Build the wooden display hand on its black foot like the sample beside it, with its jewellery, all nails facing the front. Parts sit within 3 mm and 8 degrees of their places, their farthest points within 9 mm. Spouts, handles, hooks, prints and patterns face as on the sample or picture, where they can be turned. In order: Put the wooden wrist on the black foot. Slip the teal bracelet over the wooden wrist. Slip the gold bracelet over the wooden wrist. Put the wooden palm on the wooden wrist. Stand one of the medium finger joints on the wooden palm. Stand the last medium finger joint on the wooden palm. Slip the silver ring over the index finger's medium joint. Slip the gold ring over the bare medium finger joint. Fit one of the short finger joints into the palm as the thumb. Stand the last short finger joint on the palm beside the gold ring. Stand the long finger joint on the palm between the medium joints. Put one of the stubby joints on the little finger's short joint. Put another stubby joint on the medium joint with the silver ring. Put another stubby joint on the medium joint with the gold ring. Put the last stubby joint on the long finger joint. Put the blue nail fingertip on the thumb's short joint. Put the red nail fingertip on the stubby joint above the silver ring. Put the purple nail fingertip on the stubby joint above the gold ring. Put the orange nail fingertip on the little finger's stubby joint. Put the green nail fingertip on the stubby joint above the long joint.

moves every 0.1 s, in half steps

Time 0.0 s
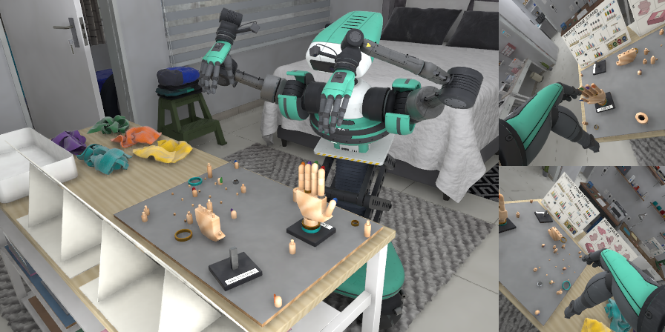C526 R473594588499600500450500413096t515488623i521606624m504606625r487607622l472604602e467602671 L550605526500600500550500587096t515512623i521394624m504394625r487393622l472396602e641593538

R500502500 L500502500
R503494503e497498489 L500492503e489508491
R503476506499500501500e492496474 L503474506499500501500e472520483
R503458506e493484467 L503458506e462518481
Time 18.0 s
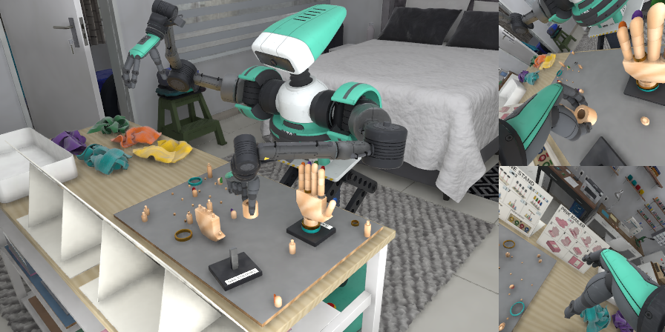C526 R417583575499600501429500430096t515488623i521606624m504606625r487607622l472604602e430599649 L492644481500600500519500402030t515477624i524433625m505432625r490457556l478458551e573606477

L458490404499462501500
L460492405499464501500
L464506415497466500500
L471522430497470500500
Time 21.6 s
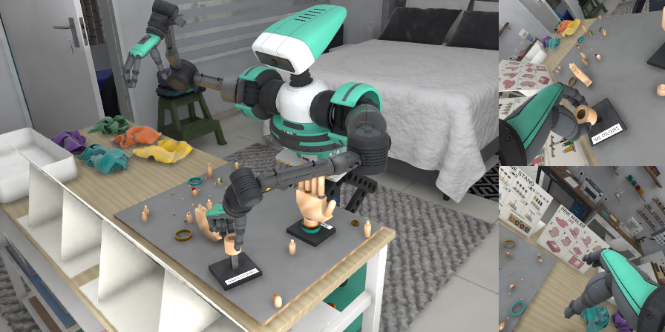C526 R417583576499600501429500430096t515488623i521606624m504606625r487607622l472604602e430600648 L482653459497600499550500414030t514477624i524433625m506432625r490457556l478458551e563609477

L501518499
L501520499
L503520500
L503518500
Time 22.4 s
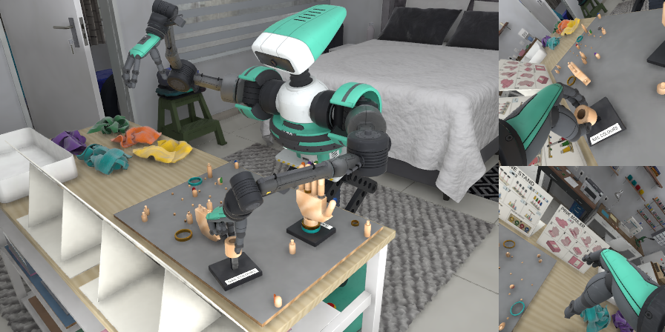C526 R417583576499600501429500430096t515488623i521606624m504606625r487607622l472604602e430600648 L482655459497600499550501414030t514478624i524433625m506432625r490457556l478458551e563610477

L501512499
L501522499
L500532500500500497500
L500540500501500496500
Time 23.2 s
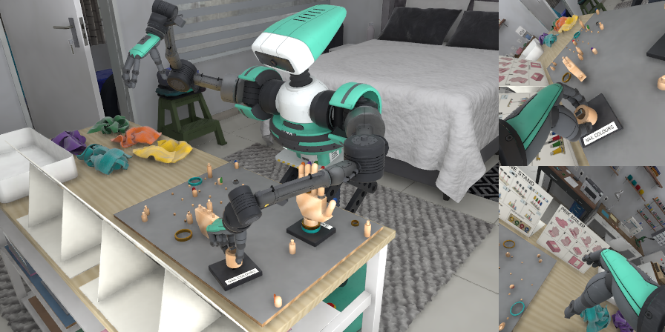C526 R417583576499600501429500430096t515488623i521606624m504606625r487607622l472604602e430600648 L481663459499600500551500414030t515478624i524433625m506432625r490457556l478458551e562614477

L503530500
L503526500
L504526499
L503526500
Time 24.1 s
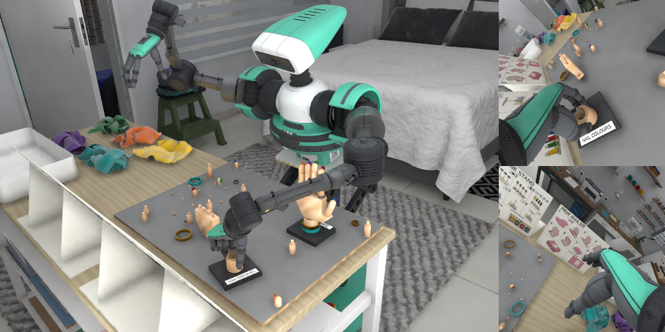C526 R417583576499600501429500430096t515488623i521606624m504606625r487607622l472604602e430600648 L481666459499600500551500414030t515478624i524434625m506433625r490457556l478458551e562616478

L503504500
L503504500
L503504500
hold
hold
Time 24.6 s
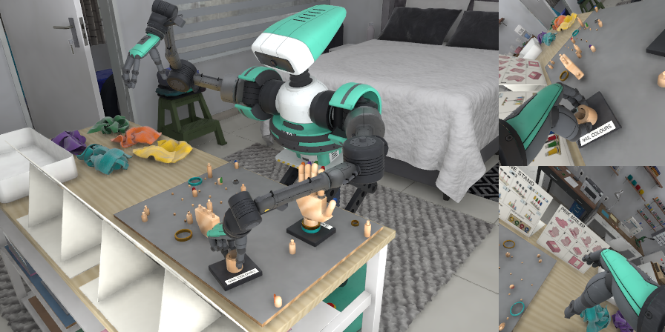C526 R417583576499600501429500430096t515488623i521606624m504606625r487607622l472604602e430600648 L481666459500600500550500414030t515478624i524433625m506432625r490457556l478458551e562614477

Lt504473492i497515495m500512495
Lt501491499i499505499m500504499
Lt500501500i500499500m500499500
Lt500501500i500499500m500499500
Lt500501500i500498500m500498500
Lt500502500i500498500m500498500
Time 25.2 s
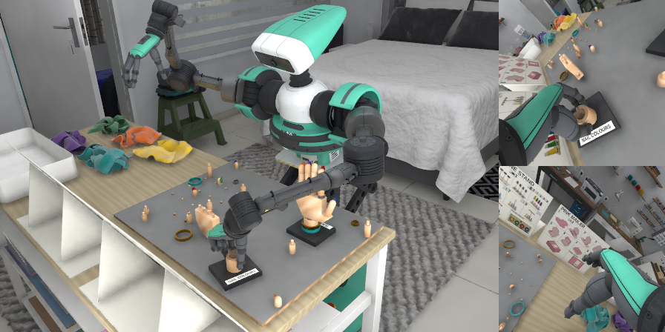C526 R417583575499600501429500430096t515488623i521606624m504606625r487607622l472604602e430600648 L482666459500600500551500414036t515480624i524430625m506429625r490457556l478458551e562614477

Lt501505500i500494500m500495500r500501501l500501501
Lt500509500i500489500m500488500r500501502
Lt500506500r500502506l501502505
Lm500494500r500501504l501501504
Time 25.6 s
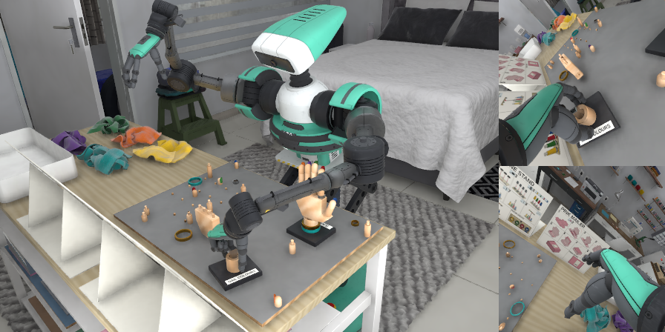C526 R417583575499600501429500430096t515488623i521606624m504606625r487607622l472604602e430600648 L482666458500600500551500414054t515488624i524420625m506418625r490459560l478460554e562615477

Li499498500m500499500r500501507
Lm500501500r500501505l500500502
Lr500501503
Lr500500502l500500502
hold
Ll500500502
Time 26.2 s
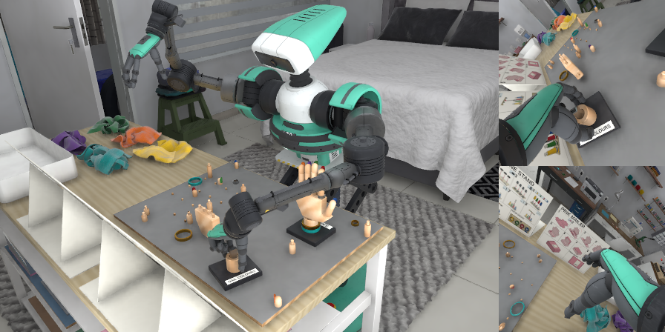C526 R417583575499600501429500430096t515488623i521606624m504606625r487607622l472604602e430600648 L482666458500600500550500414055t515488624i523419625m506419625r490460566l478460558e562614477

L500496500
L500476500
L500452500l501500501
L501440496
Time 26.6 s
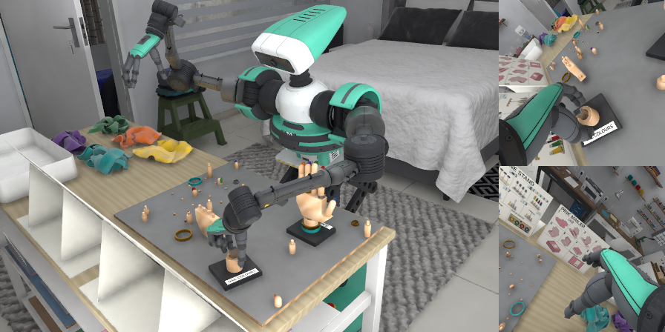C526 R417583575499600501429500430096t515488623i521606624m504606625r487607622l472604602e430600648 L482661458500600500550500414054t515488624i523419625m506419625r490460566l478461559e562613477

L504442493
L501460499
L499482504
L499496507
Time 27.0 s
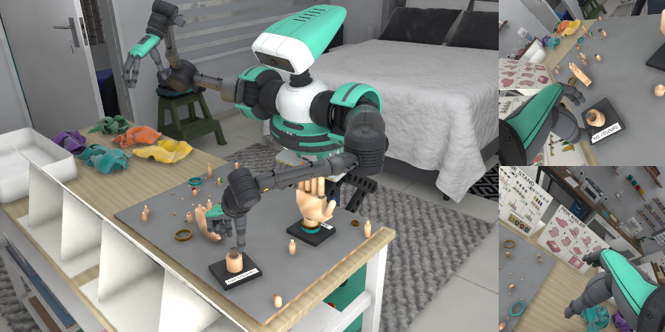C526 R417583575499600501429500430096t515488623i521606624m504606625r487607622l472604602e430600648 L482652458500600500550500414054t515488624i523419625m506419625r490460566l479461559e562610478

hold
hold
hold
Li500498500m500501500
Lt500505501i498492501m499510497
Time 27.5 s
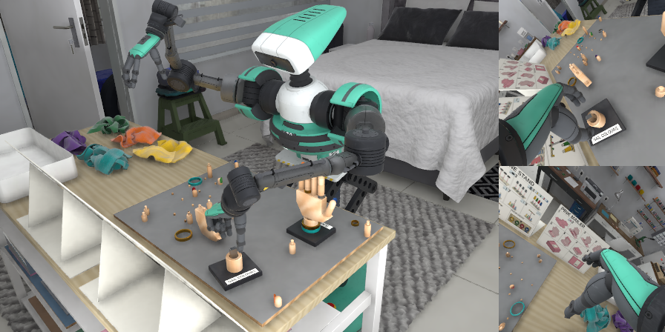C526 R417583575499600501429500430096t515488623i521606624m504606625r487607622l472604602e430600648 L482652459500600500550500414055t515488624i523418625m506420625r490460566l479461559e562610478

Lt500514501i495484501m499529479
Lt500520499i494481499m500535460
L500502500t500518498i494485497m501523457
Lm501508476
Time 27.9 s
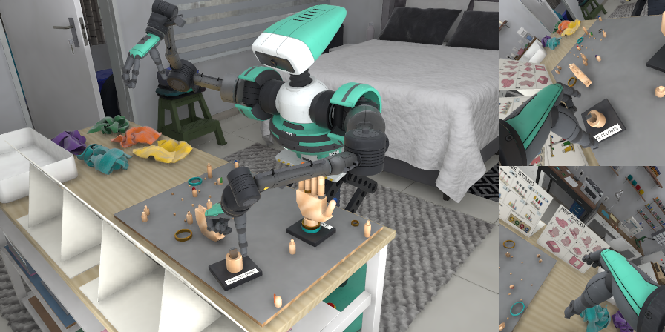C526 R417583575499600501429500430096t515488623i521606624m504606625r487607622l472604602e430600648 L482652459500600500550500414067t515508624i517397625m506455586r490460566l479461559e562610478

Lm501502492
Lm500500495
Lm500500496
hold
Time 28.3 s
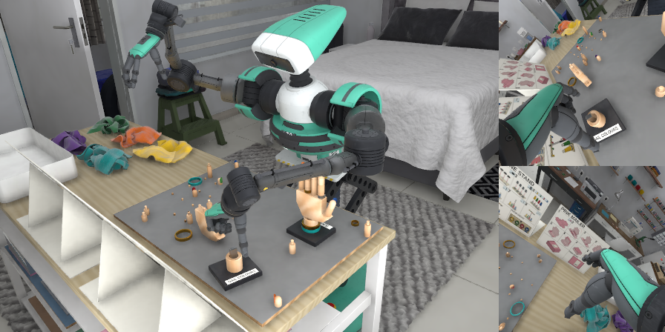C526 R417583575499600501429500430096t515488623i521606624m504606625r487607622l472604602e430600648 L482652458500600500550500414072t515512623i515394624m506456575r490460566l479461559e562610478

hold
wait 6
L493494521500502500500t500493502i500509502e504486501
L484486549500504500500t500487502i500515502
L474486579500506500500t500485500i499516497
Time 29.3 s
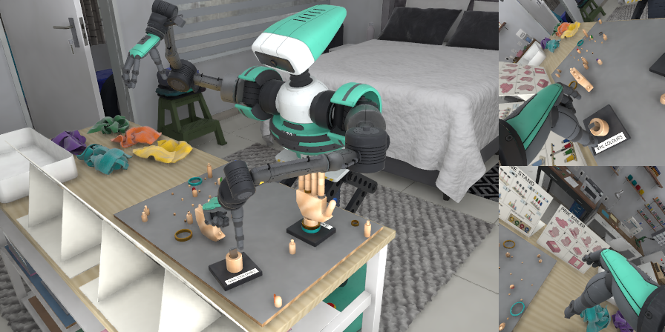C526 R417583575499600501429500430096t515488623i521606624m504606625r487607622l472604602e430600648 L480650465500600500549500413056t515502625i515407626m506457575r490460566l479461559e562608478

L468492596501508501500t500490498i500512492
L465496607501508501500t500492493i500511485e496490501
L465498610501508501500t500491487i501510486e489488503
L465498610500508500500t501490485i502510491e483488506
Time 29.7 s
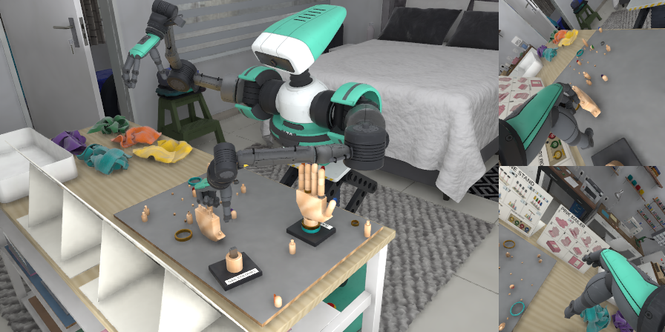C526 R417583575499600501429500430096t515488623i521606624m504606625r487607622l472604602e430599648 L472649487500600500544500410034t515489615i516423609m506457575r490460566l479461559e562607478

L467498609500508500500t501490489i501510497e476490507
L465496607501508501500t501488494i501510499e469490508
L465498607501508501500t501490498i501505500e463490511
L467498609501508501500t501490499i500505500e457490514
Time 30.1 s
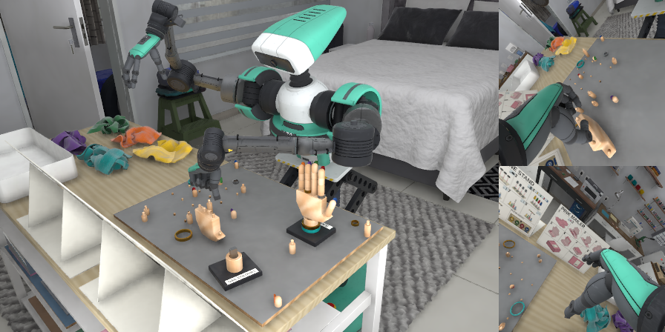C526 R417583575499600501429500430096t515488623i521606624m504606625r487607622l472604602e430600648 L465648509500600499538500408016t517475607i517433608m506457574r490460566l479461559e555605480

L467496609501508501500t500500499i501504499m500500499r500500499e453488518
L467496609501506501500t499505500i500502500m500499500r500501500e450488521
L465496607500506500500t500501500e445488526
L465498607500508500500t501497500m500500501e439488532
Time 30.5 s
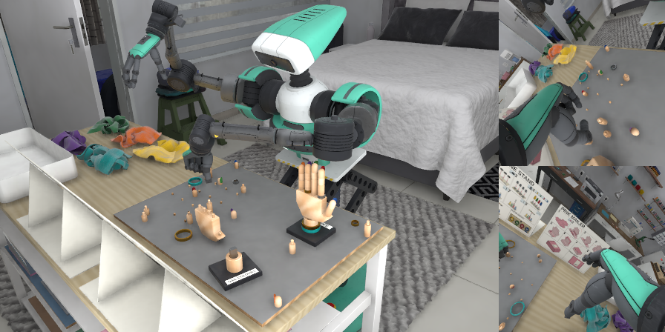C526 R417583576499600501429500430096t515488623i521606624m504606625r487607622l472604602e430600648 L458647532500600499533499406015t517476606i518435608m506456574r490460566l479461560e544603484

L465498607501508501500e437488536
L467498609501508501500t500496500i500501500r500499500e437488542
L465498607501508501500t500493498i501508497m500500498r500499498l500500499e439490546
L465496607501508501500t500498500i500501500m500500499r500499500l500501500e436488555
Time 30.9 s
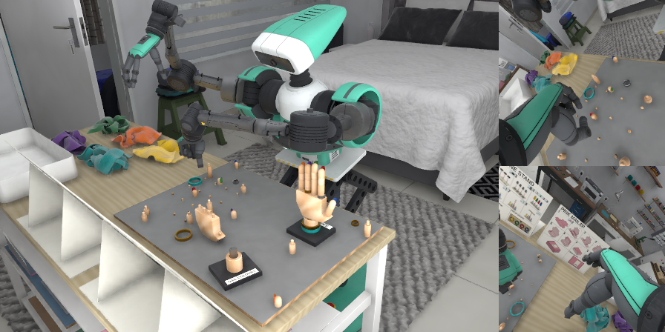C526 R417583575499600501429500430096t515488623i521606624m504606625r487607622l472604602e430599648 L451646555500600500528500404006t517469605i518439606m506457573r490460565l479461559e531601493

L467502609500508500500t500497499i500503499r500500499e436494560
L465506607500508500500t500502501i499496501m500500501r500500501e440498565
L468522604501508501500e444504566
L471546593501506501500e449522562
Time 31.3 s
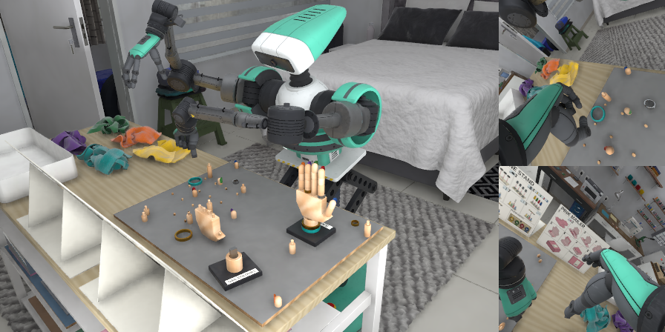C526 R417583576499600501429500430096t515488623i521606624m504606625r487607622l472604602e430599648 L444649577500600500522500402009t517470606i518436607m506457574r490460566l479461560e518601507

L477568579501506501500e457546553
L484586555501506501500e470562538
L490586532500506503500e483568525
L497574514499506501500
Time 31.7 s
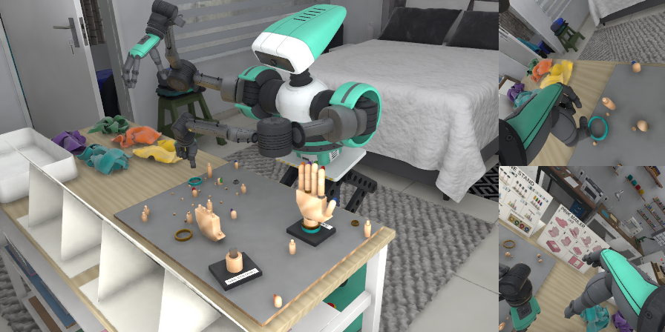C526 R417583576499600501429500430096t515488623i521606624m504606625r487607622l472604602e430599649 L440666587500600500518500402009t517470606i518436607m506457574r490460566l479461560e511613516

L499552504
L500530500
L500516500
hold
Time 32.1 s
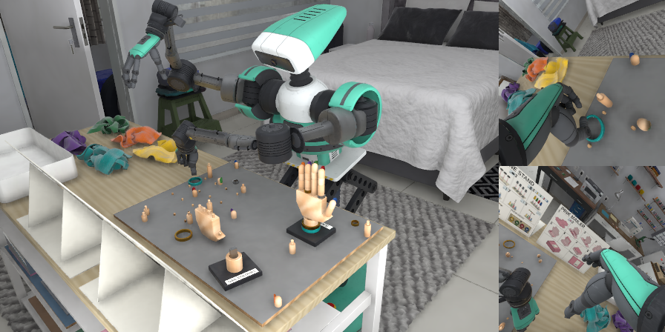C526 R417583576499600501429500430096t515488623i521606624m504606625r487607622l472604602e430599649 L440671587500600500517500401009t517470606i518436607m506457574r490460566l479461560e510618517

hold
hold
L499514496e501512499
L497526494e501526499
L497532494e501526501
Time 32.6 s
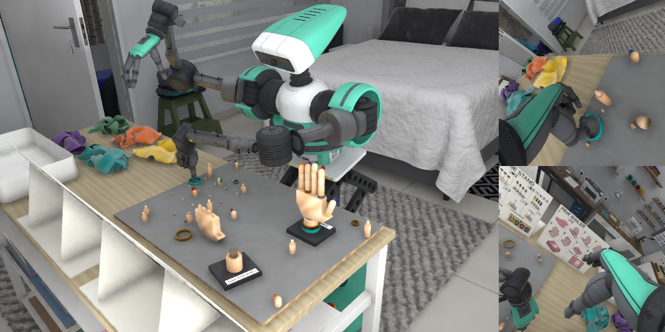C526 R417583576499600501429500430096t515488623i521606624m504606625r487607622l472604602e430600649 L440673587500600500517500401009t517470606i518436607m506457574r490460566l479461560e510621517

L497528497
L500522500
L501516501
L500510500
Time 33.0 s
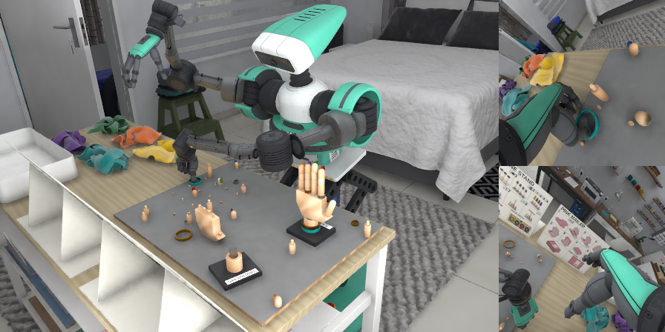C526 R417583576499600501429500430096t515488623i521606624m504606625r487607622l472604602e430599649 L440678586500600500517500401009t517470606i518436607m506457574r490460566l479461560e511624518

L500506500
hold
hold
hold
L500504500t500495500i500505500
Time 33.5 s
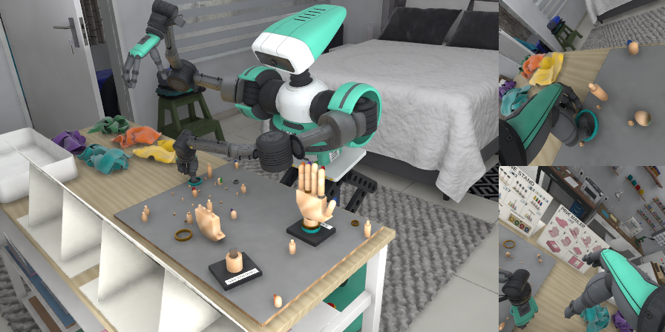C526 R417583576499600501429500430096t515488623i521606624m504606625r487607622l472604602e430599649 L440678586500600500517500401009t517470606i518436607m506457574r490460566l479461560e511624518

hold
hold
Li500505500
Lt500499500
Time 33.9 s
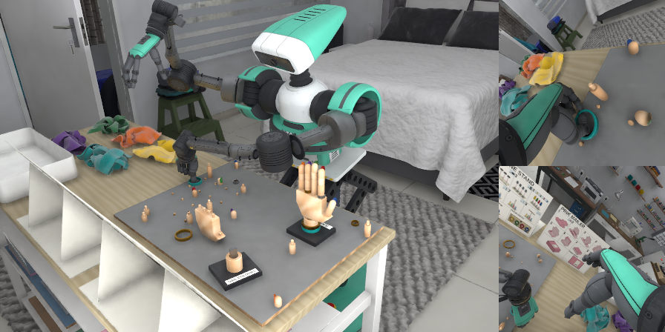C526 R417583576499600501429500430096t515488623i521606624m504606625r487607622l472604602e430599649 L440679586500600500517500401001t517465606i518442608m506457574r490460566l479461560e511625518

Lt500498500i500505500
Lt500497500i500505500
Lt500497500i500505500
Lt500497500i501505499
Lt500497500i501505499
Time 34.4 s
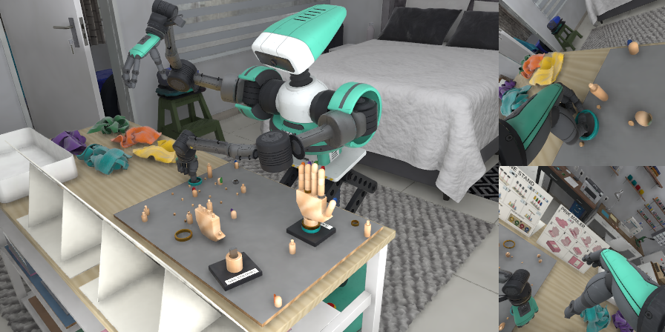C526 R417583576499600501429500430096t515488623i521606624m504606625r487607622l472604602e430599649 L439679587500600500517500401000t517463607i519447609m506457574r490460566l479461560e511624518

Lt500496499i501505498
Lt500499499i500501499
Lt501497498i501504498m500500499r500500499
Lt501494497i501506497m500500497r500500497l500499498
L500500500t501492496i501507496l501500497
L500478500i501507496m500500497r500500497l501499497
L500452500m500500497r500500497l501499497
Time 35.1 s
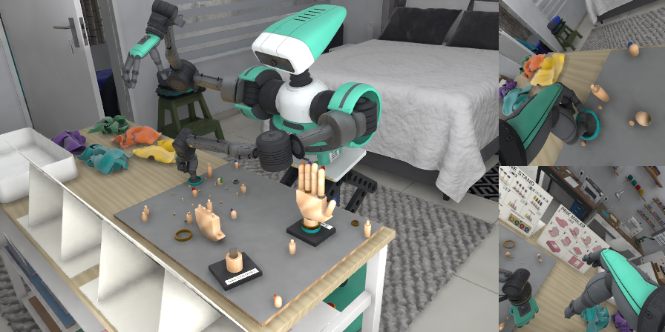C526 R417583575499600501429500430096t515488623i521606624m504606625r487607622l472604602e430599649 L439675586500600500517500401000t518462606i519448608m506457570r490460563l479461556e511624518

L501430499m500500497r500500497
L501420496497500500500m500500497r500500497l500500498e497450494
L503406489496500499500m500500497r500500497l500500498e500440494
L506400480496500499500m500500497l500500498e506438492
